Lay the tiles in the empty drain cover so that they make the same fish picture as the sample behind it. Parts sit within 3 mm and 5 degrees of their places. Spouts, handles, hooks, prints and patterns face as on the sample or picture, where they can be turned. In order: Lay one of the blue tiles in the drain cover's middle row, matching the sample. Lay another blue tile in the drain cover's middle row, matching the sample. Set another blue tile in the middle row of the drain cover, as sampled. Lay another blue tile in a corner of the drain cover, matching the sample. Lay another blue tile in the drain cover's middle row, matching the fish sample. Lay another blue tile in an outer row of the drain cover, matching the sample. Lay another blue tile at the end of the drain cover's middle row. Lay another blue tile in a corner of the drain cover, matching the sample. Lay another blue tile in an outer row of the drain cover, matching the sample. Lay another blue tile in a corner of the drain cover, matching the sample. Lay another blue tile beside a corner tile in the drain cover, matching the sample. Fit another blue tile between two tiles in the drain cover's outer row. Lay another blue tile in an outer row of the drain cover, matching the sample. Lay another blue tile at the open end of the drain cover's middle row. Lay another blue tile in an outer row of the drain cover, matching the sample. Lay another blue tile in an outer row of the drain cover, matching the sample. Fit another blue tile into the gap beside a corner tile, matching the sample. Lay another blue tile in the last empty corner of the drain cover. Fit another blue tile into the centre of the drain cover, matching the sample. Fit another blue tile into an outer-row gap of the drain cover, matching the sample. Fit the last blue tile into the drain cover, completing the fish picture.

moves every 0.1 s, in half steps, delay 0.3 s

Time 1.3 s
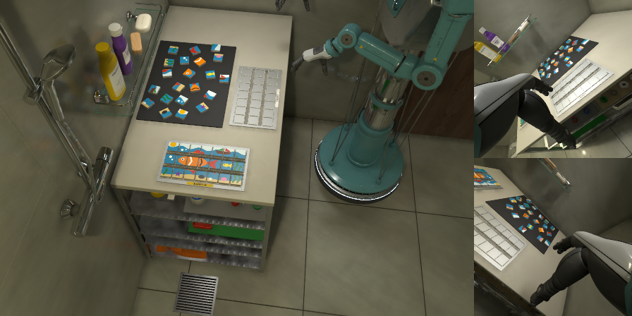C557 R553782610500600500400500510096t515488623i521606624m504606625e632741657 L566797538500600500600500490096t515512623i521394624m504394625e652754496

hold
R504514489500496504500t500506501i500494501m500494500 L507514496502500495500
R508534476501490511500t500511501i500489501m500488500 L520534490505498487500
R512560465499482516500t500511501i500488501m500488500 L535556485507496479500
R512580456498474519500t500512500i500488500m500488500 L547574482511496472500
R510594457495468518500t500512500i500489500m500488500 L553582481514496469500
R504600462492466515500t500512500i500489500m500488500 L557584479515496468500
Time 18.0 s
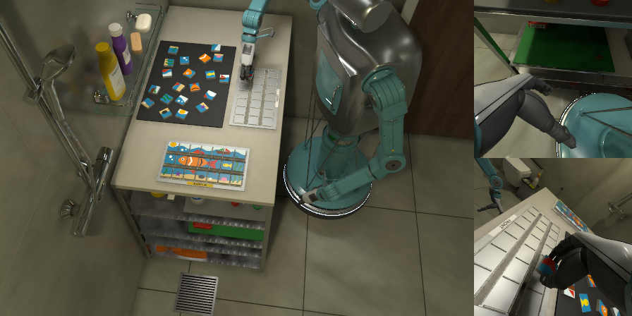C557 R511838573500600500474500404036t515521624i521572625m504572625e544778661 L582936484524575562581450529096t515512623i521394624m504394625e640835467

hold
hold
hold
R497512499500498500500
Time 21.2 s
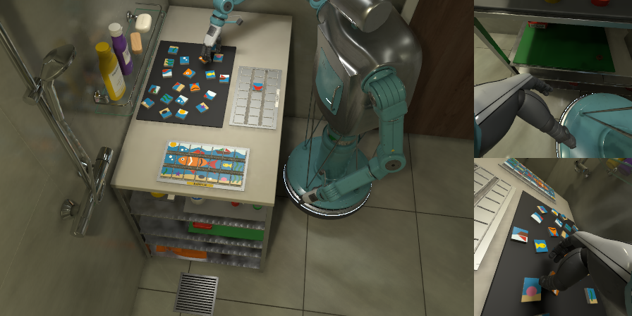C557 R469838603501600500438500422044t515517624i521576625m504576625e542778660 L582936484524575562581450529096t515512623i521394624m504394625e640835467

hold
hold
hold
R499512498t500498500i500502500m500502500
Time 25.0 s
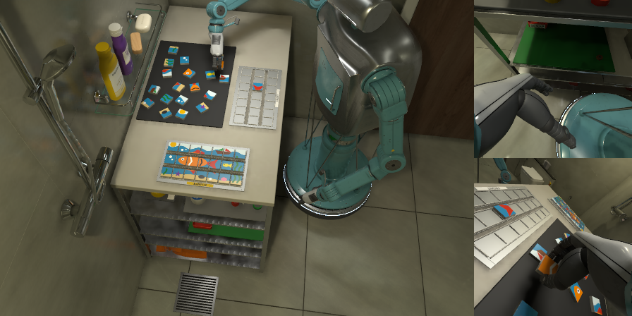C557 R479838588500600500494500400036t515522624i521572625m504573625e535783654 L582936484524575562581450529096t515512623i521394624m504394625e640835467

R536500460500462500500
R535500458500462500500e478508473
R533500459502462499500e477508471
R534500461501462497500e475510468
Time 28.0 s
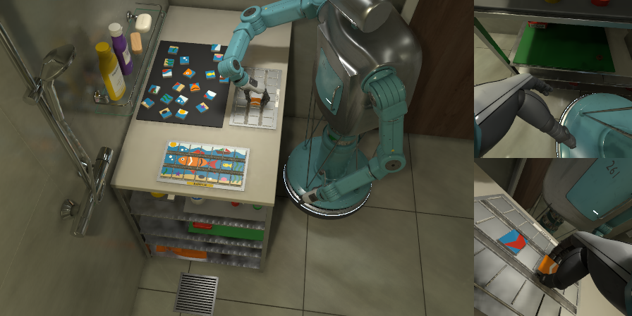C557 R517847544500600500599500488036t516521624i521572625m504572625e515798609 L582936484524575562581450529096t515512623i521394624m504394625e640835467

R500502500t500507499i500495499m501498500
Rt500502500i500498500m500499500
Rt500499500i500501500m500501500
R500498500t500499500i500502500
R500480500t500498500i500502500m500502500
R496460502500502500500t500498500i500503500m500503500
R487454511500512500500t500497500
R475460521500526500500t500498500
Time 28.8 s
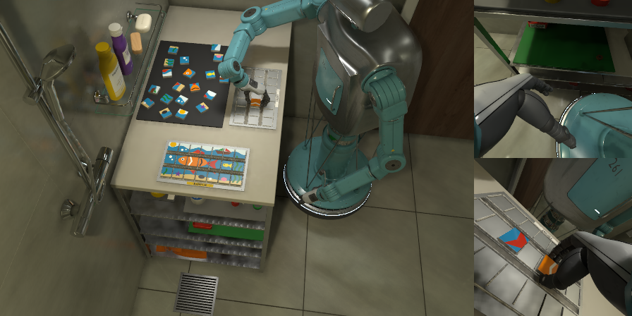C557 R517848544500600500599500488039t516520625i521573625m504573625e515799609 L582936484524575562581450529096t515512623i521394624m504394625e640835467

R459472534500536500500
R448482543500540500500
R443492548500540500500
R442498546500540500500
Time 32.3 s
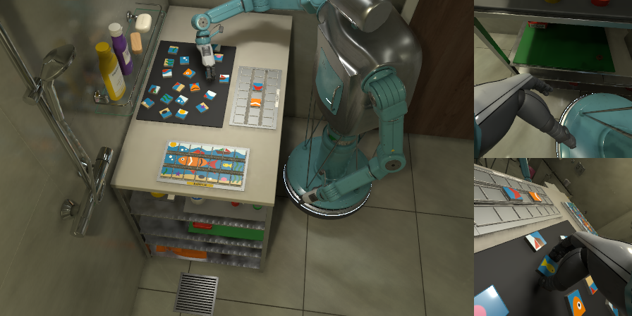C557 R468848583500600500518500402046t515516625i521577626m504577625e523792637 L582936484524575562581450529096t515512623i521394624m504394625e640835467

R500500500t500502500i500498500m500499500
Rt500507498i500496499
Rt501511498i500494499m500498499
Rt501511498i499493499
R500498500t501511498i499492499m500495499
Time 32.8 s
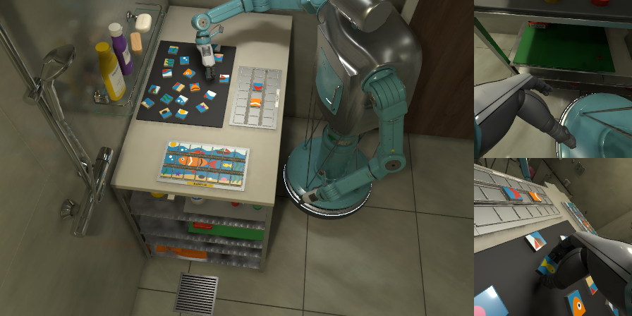C557 R468848583500600500518500402038t515520625i521573626m504572626e523792637 L582936484524575562581450529096t515512623i521394624m504394625e640835467

R500488500
R500472500e495482507
R508460498500492500500
R521460498500480500500
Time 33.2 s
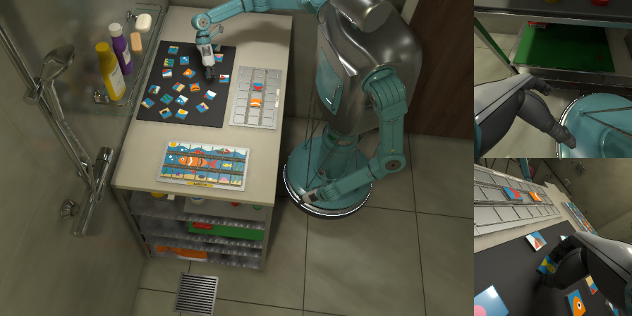C557 R468848583500600500518500402036t515521624i521572626m504572625e523792637 L582936484524575562581450529096t515512623i521394624m504394625e640835467

R538470495499468498500
R550480493499464498500
R559488493500462500500
R562494494500460500500
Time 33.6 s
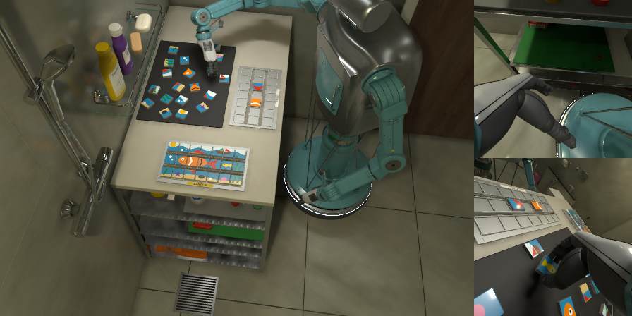C557 R471840583500600500527500404036t515521624i521572626m504572626e523788639 L582936484524575562581450529096t515512623i521394624m504394625e640835467

R561498492500460500500
R561500492501460497500
R563500492501460497500
R563500492499460498500
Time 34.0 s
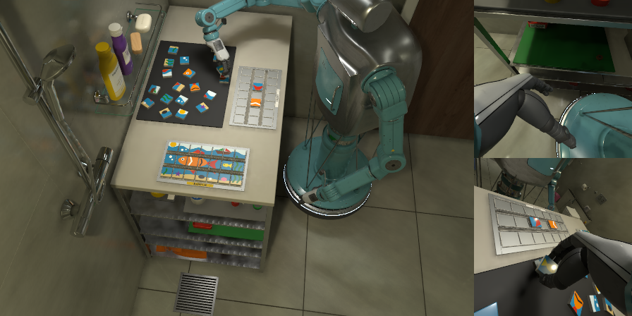C557 R483838582499600500553500415036t515521624i521572626m504572626e524788641 L582936484524575562581450529096t515512623i521394624m504394625e640835467

R562500494500460500500
R562500494500460500500
R561500492500462500500e500498500
R562500490499462498500e497498499
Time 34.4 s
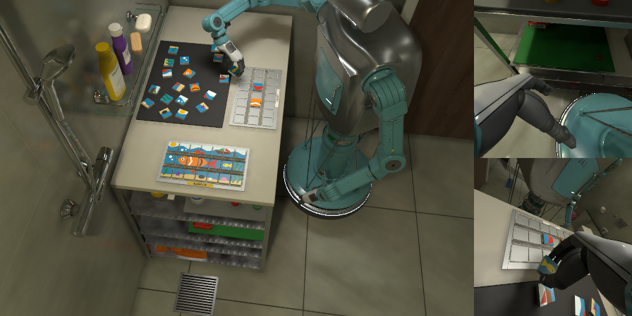C557 R497838580500600500575500434036t515521624i521572626m504572626e525788642 L582936484524575562581450529096t515512623i521394624m504394625e640835467

R563502492499460498500
R561506492499460498500
R555514493500462500500
R544528494502464499500
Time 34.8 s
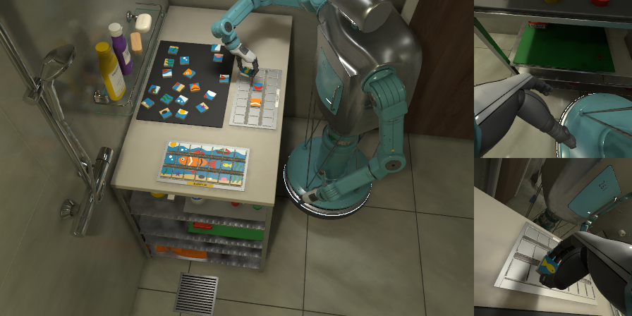C557 R510838578500600500591500459035t515521624i521572626m504572626e526788642 L582936484524575562581450529096t515512623i521394624m504394625e640835467

R530530497502474499500
R513516498499488498500
hold
R500500500500500500500
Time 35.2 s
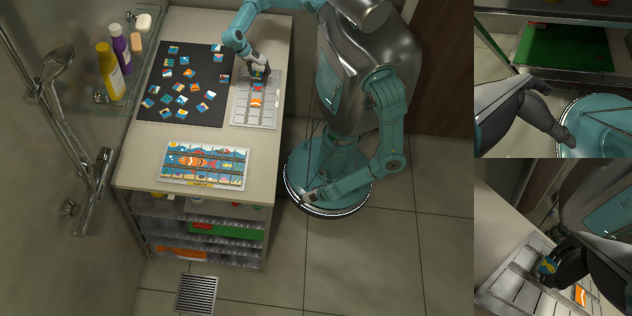C557 R520842577500600500599500485035t515521624i521572626m504572626e525791640 L582936484524575562581450529096t515512623i521394624m504394625e640835467

hold
Rt500511498i500493498
R500508500500498500500
R500518500
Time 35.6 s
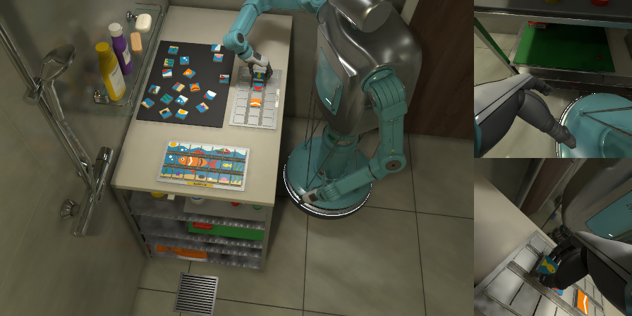C557 R521843577500600500599500488035t515521624i521572626m504572626e525792640 L582936484524575562581450529096t515512623i521394624m504394625e640835467

R499524498
R499522498
R500514500
hold
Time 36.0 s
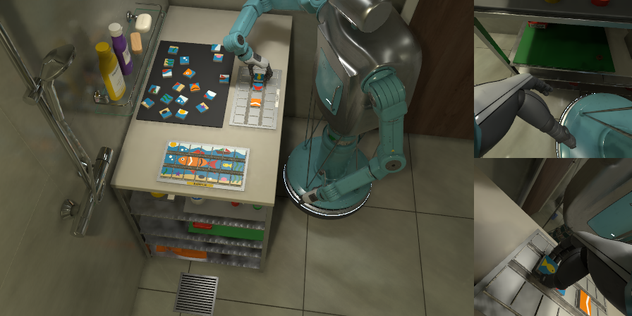C557 R521846577500600500599500488035t515521624i521572625m504572626e525793639 L582936484524575562581450529096t515512623i521394624m504394625e640835467

hold
hold
R500502500t500506499i500496499m500498499
Rt501500500i500499500m500499500
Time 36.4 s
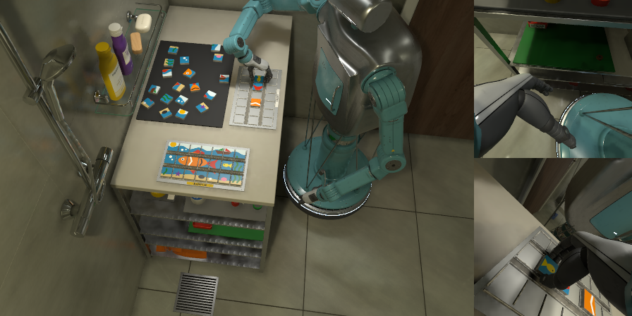C557 R521848577500600500599500488035t515521624i521572625m504572626e526794639 L582936484524575562581450529096t515512623i521394624m504394625e640835467

Rt500499500i500501500m500501500
R500496500t500499500i500502500m500502500
R498480501t500498500i500503500m500503500
R498462501500502500500t500497500i500503500m500503500
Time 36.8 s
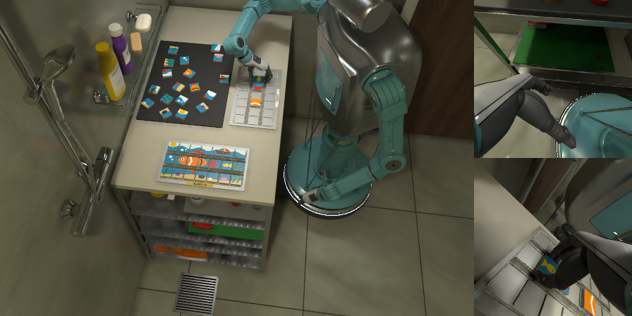C557 R521848577500600500599500488037t515520624i521572625m504572625e526794639 L582936484524575562581450529096t515512623i521394624m504394625e640835467

R490454503500514500500m500503500
R480458510500526500500t500499500
R468472516500536500500
R460484519500540500500
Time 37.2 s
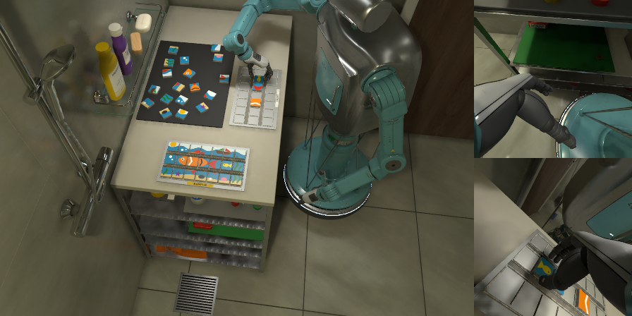C557 R521843577500600500599500487043t515518625i521575625m504575626e525793639 L582936484524575562581450529096t515512623i521394624m504394625e640835467

R456492519500540500500
R457498521500540500500
R457500521500540500500
R457500521500540500500
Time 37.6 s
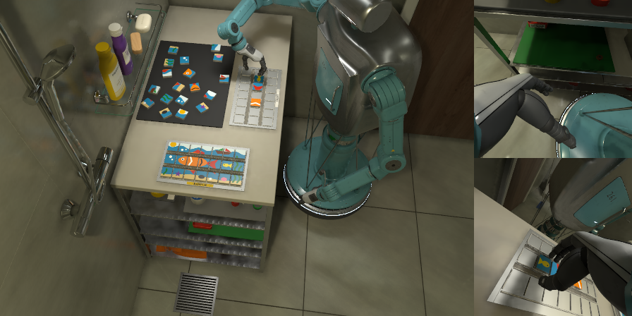C557 R514838580500600500592500462044t515517624i521576625m504577625e527789644 L582936484524575562581450529096t515512623i521394624m504394625e640835467

R456500519500540500500
R456500519500540500500
R457500521501540502500m500499500e512484516
R457500521501540502500e512484516
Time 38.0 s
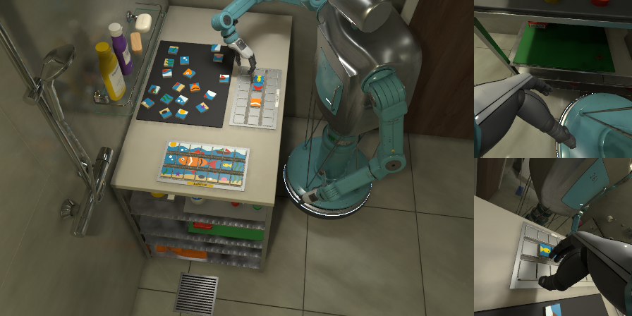C557 R505837585500600500577500436044t515517624i521576625m504577625e530787648 L582936484524575562581450529096t515512623i521394624m504394625e640835467

R459500520500540500500e511488513
R458500518500540500500
R456500519501540502500
R457500521501540502500
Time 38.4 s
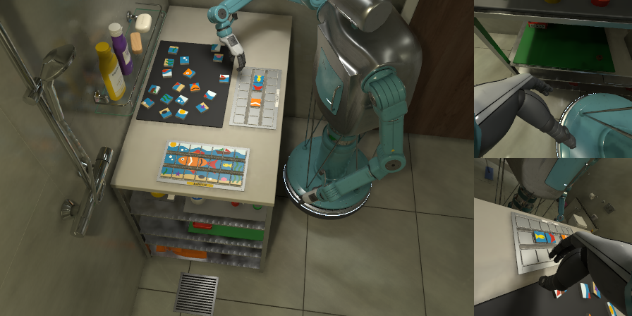C557 R495837589500600500555500417044t515517624i521576625m504576625e532784651 L582936484524575562581450529096t515512623i521394624m504394625e640835467

R457500521500540500500
R457500521498540501500
R456500519498540501500
R457500521501540502500
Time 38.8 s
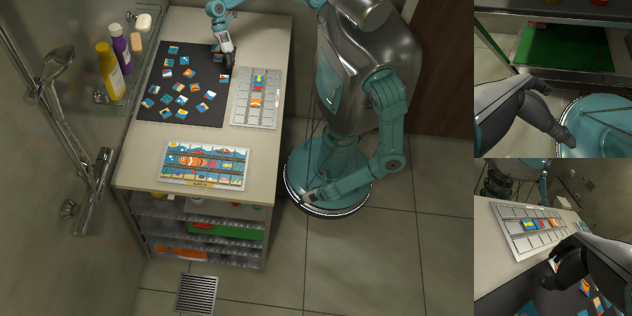C557 R486837593500600500529500404044t515517624i521576625m504576625e534782653 L582936484524575562581450529096t515512623i521394624m504394625e639835467

R457500521501540502500
R457500521500540500500
R458500518500540500500
R456500519500542500500
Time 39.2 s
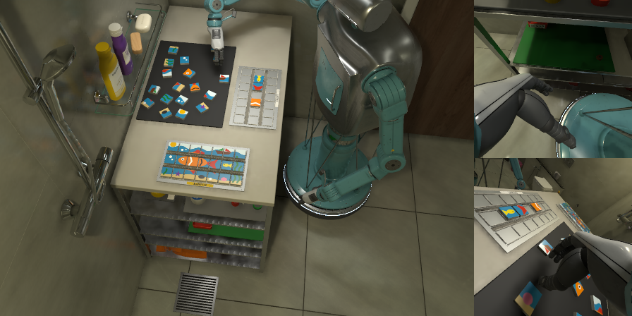C557 R477837598500600500500500400044t515517624i521576625m504576625e536782655 L582936484524575562581450529096t515512623i521394624m504394625e639835467

R456500519501540502500
R457500521501540502500
R458500518500540500500
R456500519500540500500
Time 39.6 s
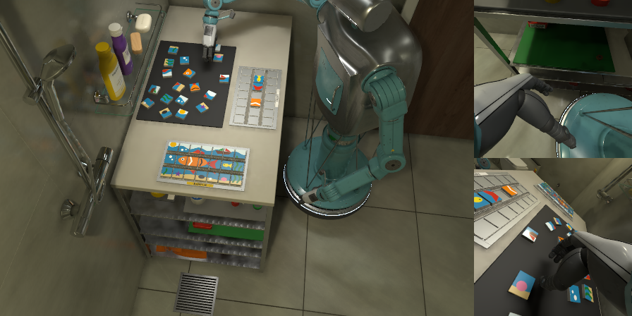C557 R468837602501600500470500405044t515517624i521576625m504576625e536781655 L582936484524575562581450529096t515512623i521394624m504394625e639835467

R456500519501540502500
R457500521501540502500e492492497
R457500521500540500500
R457500521500540500500
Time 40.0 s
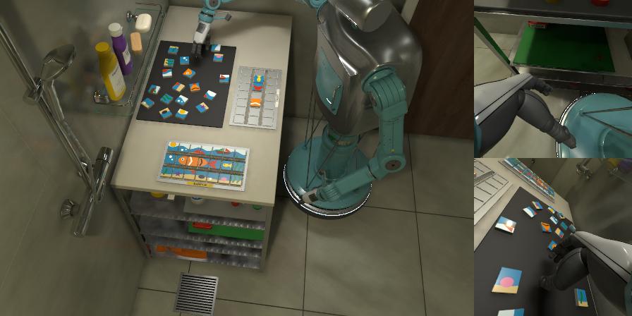C557 R459837606501600500444500417044t515517624i521576625m504576625e535781654 L582936484524575562581450529096t515512623i521394624m504394625e639835467

R458500518501540502500
R459500520501540502500
R456500519500542500500
R456500519500542500500
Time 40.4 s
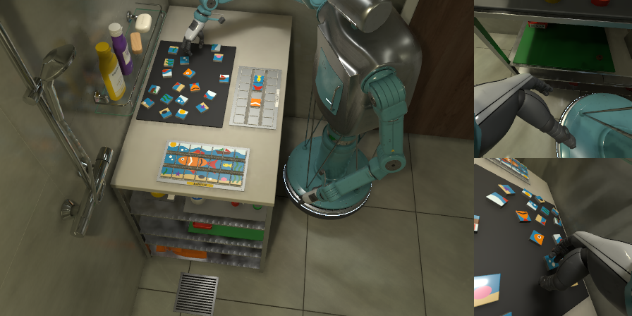C557 R450837610501600500422500437044t515517624i521576625m504576625e533781653 L582936484524575562581450529096t515512623i521394624m504394625e640835467

R457500521501540502500
R457500521501540502500
R456500519500540500500
R456500519500540500500
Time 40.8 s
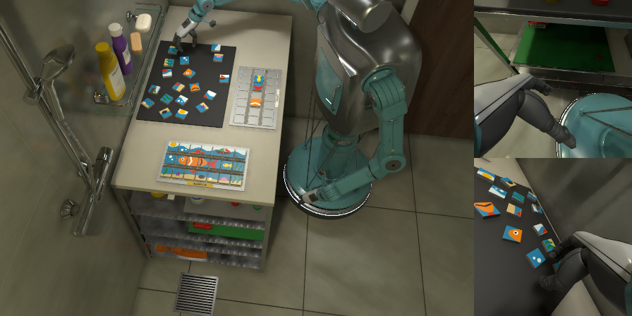C557 R440837614501600500407500463044t515517624i521576625m504576625e530782650 L582936484524575562581450529096t515512623i521394624m504394625e640835467

R457504521501540502500
R459510520501540502500
R466522517502538499500
R474530511502534499500
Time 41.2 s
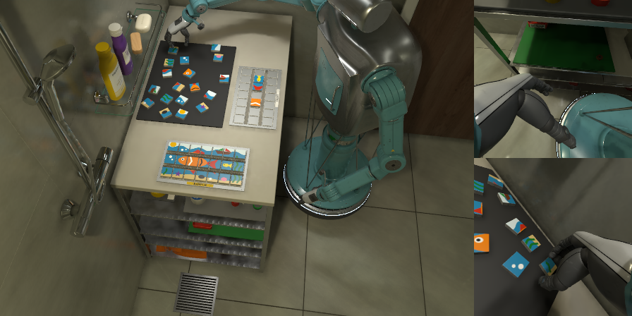C557 R431838619500600499400500492044t515517624i521576625m504576625e525783644 L582936484524575562581450529096t515512623i521394624m504394625e640835467

R486524507501520502500
hold
hold
hold
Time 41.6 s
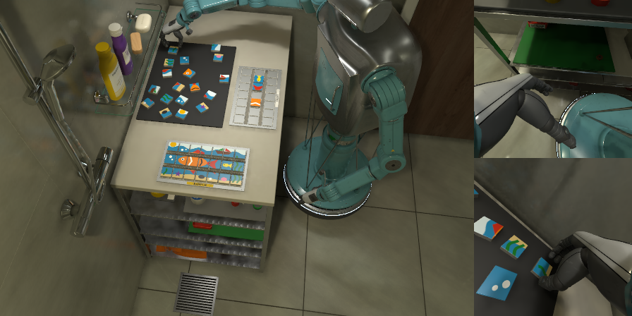C557 R425842622501600500402501517044t515517624i521576625m504576625e519785635 L582936484524575562581450529096t515512623i521394624m504394625e640835467

hold
R499510498t500498500i500502500m500502500
R496520497500502500500
R496526497i500502500
R499522498
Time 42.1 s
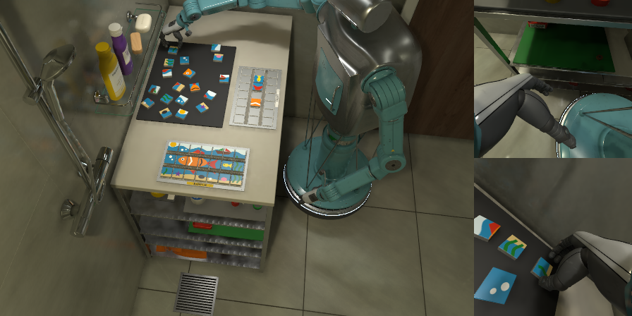C557 R424843622500600500402500518044t515517624i521576625m504576625e519786634 L582936484524575562581450529096t515512623i521394624m504394625e640835467

R500512500
hold
hold
R500502500t500504500i500497500m500497500
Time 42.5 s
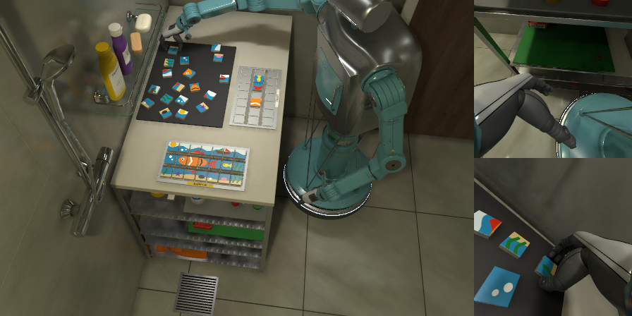C557 R424847622500600500402500519047t515515624i521578625m504578625e519787632 L582936484524575562581450529096t515512623i521394624m504394625e640835467

Rt500506500i500495500m500495500
Ri500495500m500495500
R500496500t500505500i500495500m500495500
R500480500t500501500i500495500m500495500
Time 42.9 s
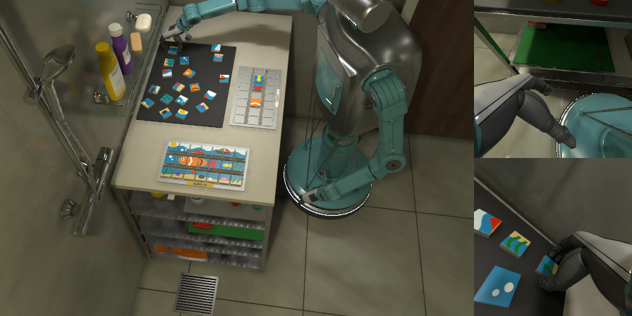C557 R424848622500600500402500519045t515517625i521577625m504577625e518788632 L582936484524575562581450529096t515512623i521394624m504394625e640835467

R502464499500498500500t500501500i500499500m500499500
R508458494500486500500t500506499i500498499m501499499
R515462486500474500500t501511498i500496499m501499499
R521472479500464500500t501512498i500495499m500497499e515482531
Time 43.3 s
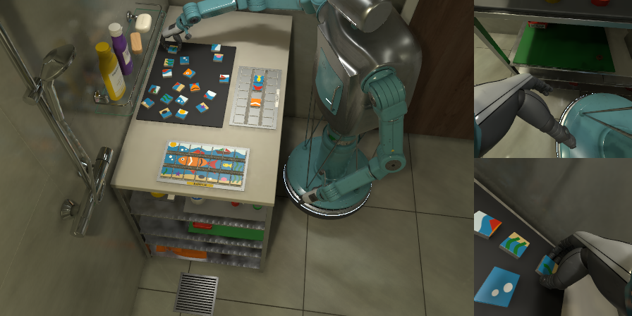C557 R424845622500600500402500519037t515519625i521572626m504572626e519787632 L582936484524575562581450529096t515512623i521394624m504394625e640835467

R527484473500460500500t501511498i500493499m500495499
R531492472499460498500
R532500471499460498500
R530498470500460500500
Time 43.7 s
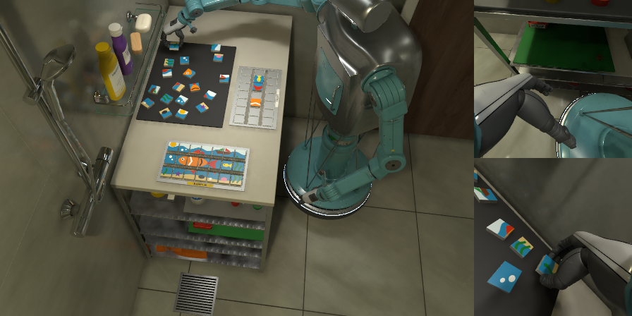C557 R427838618500600500400500499036t515522624i521572625m504573625e521784638 L582936484524575562581450529096t515512623i521394624m504394625e640835467

R532500469500460500500
R530500470499460498500
R530500470499460498500
R532500471500460500500
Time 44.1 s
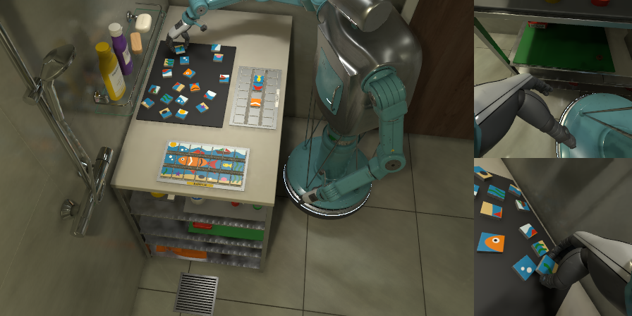C557 R434838612500600501405500470036t515521624i521572625m504572626e524783643 L582936484524575562581450529096t515512623i521394624m504394625e639835467

R532500471500462500500
R531500472499462498500
R530500470499460498500
R530500470500460500500
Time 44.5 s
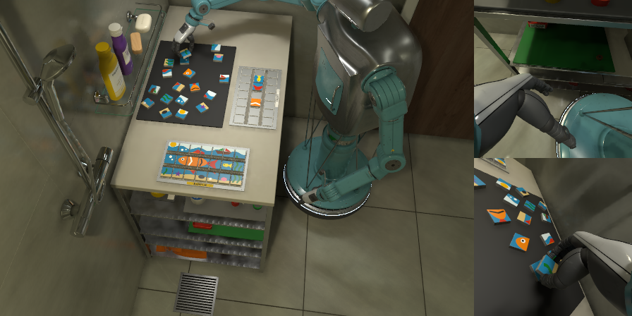C557 R441838606500600501417500444036t515521624i521572625m504572626e526784645 L582936484524575562581450529096t515512623i521394624m504394625e640835467

R530500470500460500500
R530500470500460500500
R532500469499460498500
R532500469499460498500
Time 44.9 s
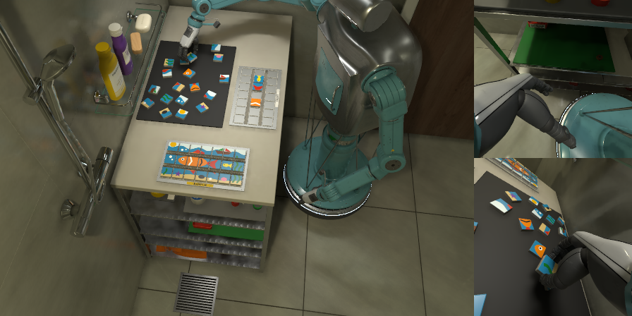C557 R447838599500600500437500423036t515521624i521572625m504572626e527785645 L582936484524575562581450529096t515512623i521394624m504394625e640835467

R531500472500460500500
R531500472500460500500e491498491
R532500469499460498500
R530500470499460498500
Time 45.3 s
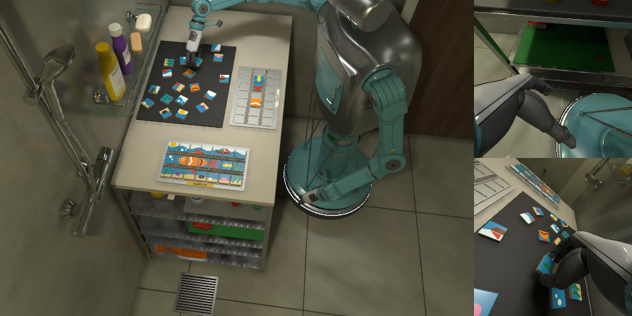C557 R454838593500600500462500408036t515521624i521572625m504572626e526786643 L582936484524575562581450529096t515512623i521394624m504394625e640835467

R530500470500462500500
R531498472500462500500
R532498469500460500500
R530500470500460500500
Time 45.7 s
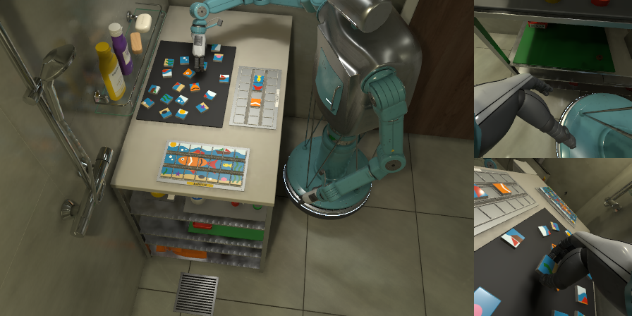C557 R460838587500600500490500400036t515521624i521572625m504572626e524786641 L582936484524575562581450529096t515512623i521394624m504394625e640835467

R530500470500460500500
R531500472499460498500
R532500471499460498500
R530500470502462499500
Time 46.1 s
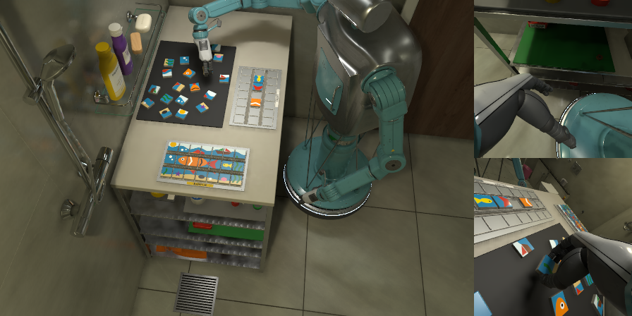C557 R467838580500600500519500402036t515521624i521572625m504572626e521788637 L582936484524575562581450529096t515512623i521394624m504394625e640835467

R530500470502462499500
R530500470500460500500
R531500472500460500500
R532500471500460500500e487496473
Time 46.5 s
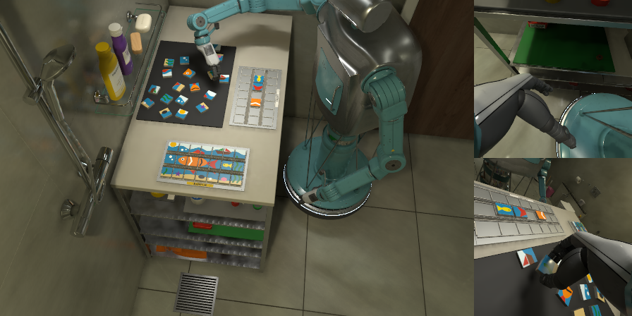C557 R473838574500600500546500411036t515521624i521572625m504572626e519789631 L582936484524575562581450529096t515512623i521394624m504394625e640835467

R532500469499460498500
R530498470499460498500
R530500470500462500500
R530500470500462500500
